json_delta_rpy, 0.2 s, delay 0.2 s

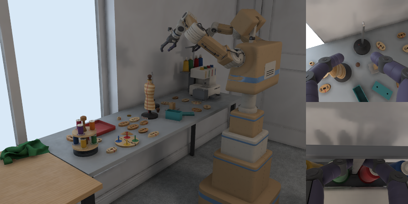R 697 -343 394, 69 -6 -72, -4 -100 4, 6, tips 0 -11 144, 0 12 146. L 493 321 478, 68 -18 -71, -26 -97 0, 39, tips 0 28 146, 0 -27 146. Base. Camera -748 1877 721, 63 -72 -30, -75 -66 0

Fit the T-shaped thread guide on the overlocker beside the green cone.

{"right": {"position": {"x": -0.2, "y": -0.3, "z": -0.1}, "grip": 0.00}}
